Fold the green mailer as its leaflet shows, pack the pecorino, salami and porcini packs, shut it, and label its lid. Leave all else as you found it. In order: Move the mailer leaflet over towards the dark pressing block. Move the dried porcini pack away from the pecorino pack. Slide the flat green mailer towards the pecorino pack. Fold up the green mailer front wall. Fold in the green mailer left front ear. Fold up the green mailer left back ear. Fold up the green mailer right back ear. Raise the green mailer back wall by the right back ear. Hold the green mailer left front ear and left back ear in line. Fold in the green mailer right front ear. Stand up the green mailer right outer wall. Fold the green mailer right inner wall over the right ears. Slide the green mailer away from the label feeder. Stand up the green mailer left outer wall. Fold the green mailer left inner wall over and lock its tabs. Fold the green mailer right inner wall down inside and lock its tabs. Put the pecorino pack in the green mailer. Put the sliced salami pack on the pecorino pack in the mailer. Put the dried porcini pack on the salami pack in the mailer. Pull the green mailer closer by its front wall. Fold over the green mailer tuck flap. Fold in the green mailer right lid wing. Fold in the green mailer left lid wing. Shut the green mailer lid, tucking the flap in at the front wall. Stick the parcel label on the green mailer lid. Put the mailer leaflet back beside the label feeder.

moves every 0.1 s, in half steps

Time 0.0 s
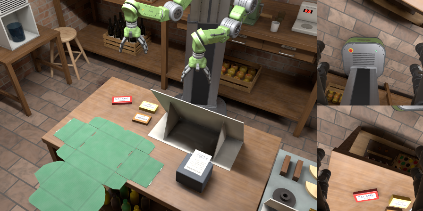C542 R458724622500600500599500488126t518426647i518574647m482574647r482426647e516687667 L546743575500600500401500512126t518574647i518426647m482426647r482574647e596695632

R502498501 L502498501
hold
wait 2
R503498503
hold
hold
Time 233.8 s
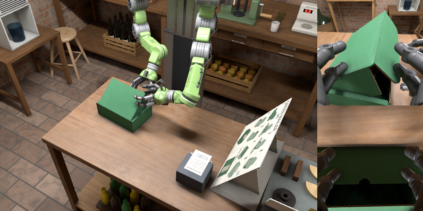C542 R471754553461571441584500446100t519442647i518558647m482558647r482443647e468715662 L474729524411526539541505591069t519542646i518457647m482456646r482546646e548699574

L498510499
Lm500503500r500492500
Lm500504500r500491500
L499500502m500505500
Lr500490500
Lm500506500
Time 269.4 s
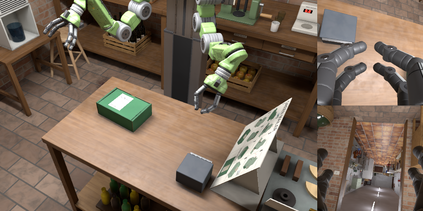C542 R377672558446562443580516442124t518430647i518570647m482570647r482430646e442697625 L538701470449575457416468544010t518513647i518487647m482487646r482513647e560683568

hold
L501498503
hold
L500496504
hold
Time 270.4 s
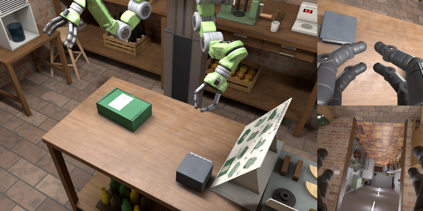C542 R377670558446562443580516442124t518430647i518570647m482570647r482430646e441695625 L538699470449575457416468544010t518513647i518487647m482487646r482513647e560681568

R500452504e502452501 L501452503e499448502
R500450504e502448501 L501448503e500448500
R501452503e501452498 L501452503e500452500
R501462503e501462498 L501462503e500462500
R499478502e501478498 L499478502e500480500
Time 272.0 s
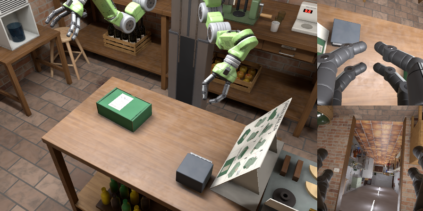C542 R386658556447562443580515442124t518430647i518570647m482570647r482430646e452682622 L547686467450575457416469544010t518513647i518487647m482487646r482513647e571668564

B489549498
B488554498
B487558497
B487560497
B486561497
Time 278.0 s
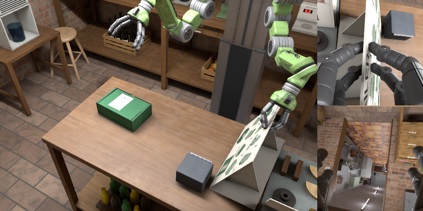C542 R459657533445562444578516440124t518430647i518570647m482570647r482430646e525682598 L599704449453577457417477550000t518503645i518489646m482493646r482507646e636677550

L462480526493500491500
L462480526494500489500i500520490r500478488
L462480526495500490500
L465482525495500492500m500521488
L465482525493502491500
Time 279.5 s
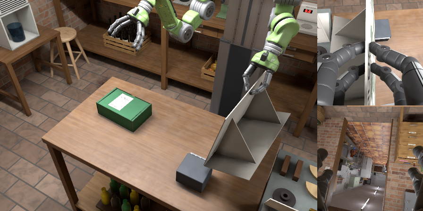C542 R459658533445562444578516440124t518430647i518570647m482570647r482430646e525682598 L581671462458579455421493561000t518503645i518490646m482493646r482506646e629670547

L478496552500548500500e503498503
Re502500501 L476500551500548500500e500504494
L472502549502548501500e497500492
L468502545502550501500e495494490
L464504544502550501500e494490489
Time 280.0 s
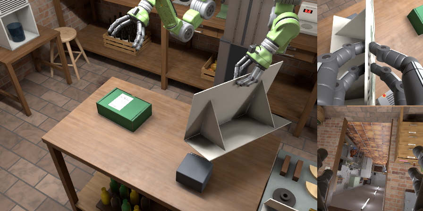C542 R459657533445562444578516440124t518430647i518570647m482570647r482430646e525682598 L572671477442578479458493591000t518503645i518490646m482493646r482506646e629670547

Re495504496 L462504543500548500500e489486489
L460504542500548500500
L458506542500548500500
L457504539500546500500
L457504539502546501500
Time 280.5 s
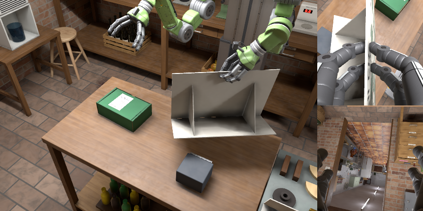C542 R459657533445562444578516440124t518430647i518570647m482570647r482430646e525682598 L561673488439579506501493600000t518503645i518490646m482493646r482506646e625666543

L457504539502548501500
L459504540499548502500
L459504540499546502500
L460504538500544500500
L469502531500534500500
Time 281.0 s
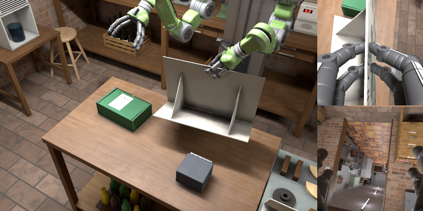C542 R459657533445562444578516440124t518430647i518570647m482570647r482430646e525682598 L549675499447578532543493590000t519503645i518490646m482493646r482506646e618659539

L487498517500516500500
hold
hold
hold
hold
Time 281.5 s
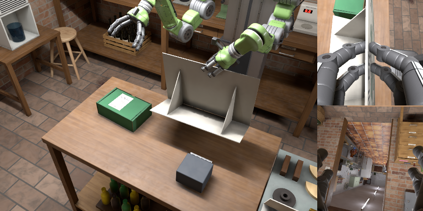C542 R459657533445562444578516440124t518430647i518570647m482570647r482430646e525682598 L547675501449578536549493587000t518503645i518490646m482493646r482506646e616658538

L502498501
L503500499
hold
hold
Lm500520489
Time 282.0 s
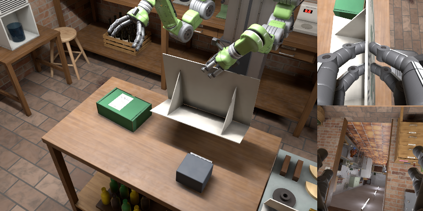C542 R458658533445562444578516440124t518430647i518570647m482570647r482430646e525682598 L547675500449578536549492587000t518503645i518490646m482493646r482506646e616658538

hold
L503500503
L503522503
L504546501
L504556501
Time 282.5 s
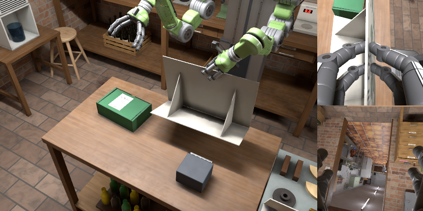C542 R459657533445562444578516440124t518430647i518570647m482570647r482430646e525682598 L547680501449578536549492587000t518503645i518490646m482493646r482506646e617661539

L504556501
L503556503497500501500
L504552501
L500546496500500500500
L494542487505500498500
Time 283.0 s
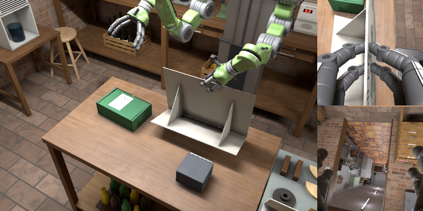C542 R459657533445562444578516440124t518430647i518570647m482570647r482430646e525682598 L547695500449578535549493587000t519503645i518490646m482493646r482506646e618671540

L487528473508500497500
L479516464508500495500
L479510460508500495500
L480510462509500493500
L480510462509498493500
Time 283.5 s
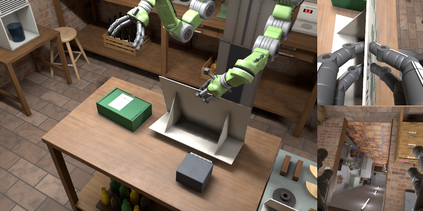C542 R458658533445562444578516440124t518430647i518570647m482570647r482430646e525682598 L542701491453577543549482585000t519503645i518490646m482493646r482506646e611666529

L479510464508498495500
L481512465508498495500
L482514463508500495500
L481516465508500495500
L484514468507498494500
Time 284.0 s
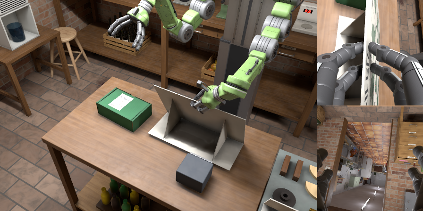C542 R459657533445562444578516440124t518430647i518570647m482570647r482430646e525682598 L536705481458575551548471583000t519503645i518489646m482493646r482506646e603658516

L492508482
hold
L503498503497500501500
hold
hold
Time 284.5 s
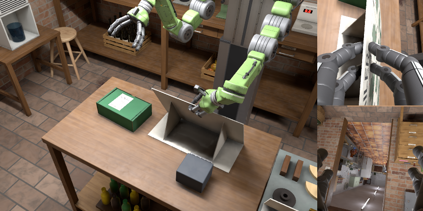C542 R459657533445562444578516440124t518430647i518570647m482570647r482430646e525682598 L535706479458575551547469583000t519503645i518489646m482493646r482506646e601656512

Lt500491495i500516493m500516493r500483492
Lt500497499i500505498m500505498r500494498
Lt500501500i500499500m500499500r500501500
Li500499500r500501500
Lt500502500i500499500m500499500r500502500
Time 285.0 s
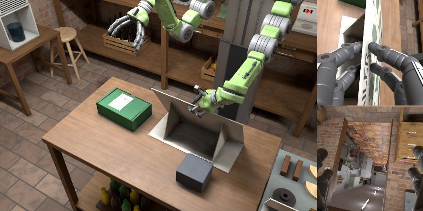C542 R458658533445562444578516440124t518430647i518570647m482570647r482430646e525682598 L535707478458575551547469583001t519504645i518487647m482490647r482508646e601656513

Lt500503500i500499500m500499500r500502500
Lt500508500i500495499m500495499r500506500
Lt500514501i500488499m500488499r500512500
Lt500518501i500480499m500480499r500517500
Lt500520501i500480500m500480500r500519500
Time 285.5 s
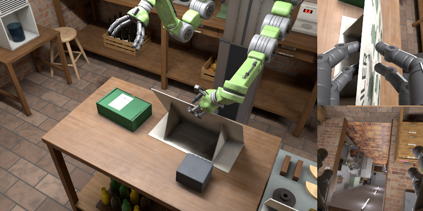C542 R459657533445562444578516440124t518430647i518570647m482570647r482430646e525682598 L535706479458575551547469583025t519518646i518477646m482480646r482518646e602656513

Lt500520500i500481500m500481500r500520500
Lt500519500i500483500m500483500r500520500
Lt500515500i500487500m500487500r500516500
Li500493500
Li500499500
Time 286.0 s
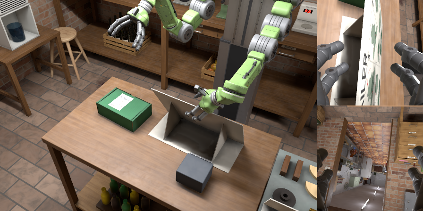C542 R459657533445562444578516440124t518430647i518570647m482570647r482430646e525682598 L535706478458575551547469583075t519544647i518453646m482457646r482543647e602656513

Li500502500
hold
hold
L502494501
L497478492
L491458484
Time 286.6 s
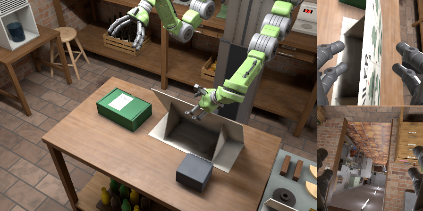C542 R459657533445562444578516440124t518430647i518570647m482570647r482430646e525682598 L534704477458575551547469583074t519545647i518455646m482456646r482545646e601654512

L488448480
L487448489
L480450524
L476454563
L475462593e497524559
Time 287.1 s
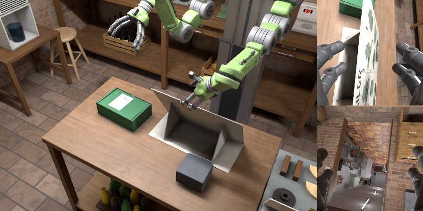C542 R459658533445562444578516440124t518430647i518570647m482570647r482430646e525682598 L528691482458575551547470583074t519545647i518455646m482456646r482545646e598647513

L476468600
L481476589
L485482567
L492490538
hold
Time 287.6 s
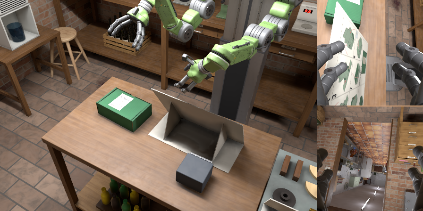C542 R458657533445562444578516440124t518430647i518570647m482570647r482430646e525682598 L524686500458575551547470583074t519545647i518455646m482456646r482545646e599652526

hold
hold
hold
hold
hold
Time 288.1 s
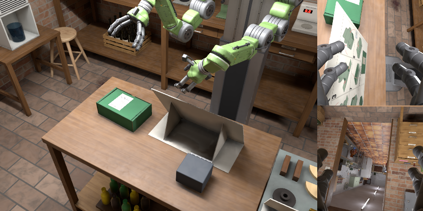C542 R459657533445562444578516440124t518430647i518570647m482570647r482430646e525682598 L524686500458575551547469583074t519545647i518455646m482456646r482545646e599652526

hold
hold
hold
hold
hold
hold
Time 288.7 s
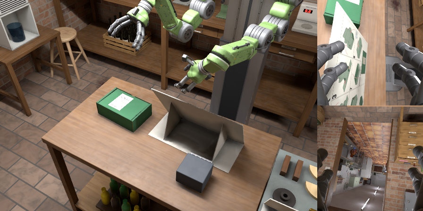C542 R458658533445562444578516440124t518430647i518570647m482570647r482430646e525682598 L524686499458575551547469583074t519545647i518455646m482456646r482545646e599652526

hold
hold
hold
hold
hold
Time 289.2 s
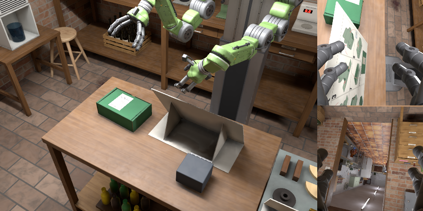C542 R459657533445562444578516440124t518430647i518570647m482570647r482430646e525682598 L524686500458575551547469583074t519545647i518455646m482456646r482545646e599652526

done
